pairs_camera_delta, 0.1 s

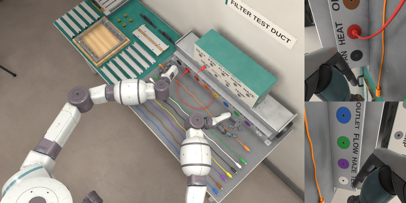R 439 157 1379, 75 64 15, 61 -77 18, 10, tips 21 37 153, 23 80 155, 9 54 93. L 71 -215 1624, -39 -50 77, -84 53 -8, 10, tips 21 -36 153, 23 -79 154, 9 -54 93. Base. Camera 1479, -12 -40 -91

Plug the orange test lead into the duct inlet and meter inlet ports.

R: position x=+26 y=+24 z=+22 rotation rx=+0.8 ry=+2.8 rz=+6.4 grip=+1 thumb thumb_x=+0 thumb_y=+0 thumb_z=+0 index index_x=+0 index_y=+0 index_z=+0 middle middle_x=+0 middle_y=+0 middle_z=+0 | L: position x=-1 y=-7 z=+17 rotation rx=-0.3 ry=-1.0 rz=-6.7 grip=+1 thumb thumb_x=+0 thumb_y=+0 thumb_z=+0 index index_x=+0 index_y=+0 index_z=+0 middle middle_x=+0 middle_y=+0 middle_z=+0
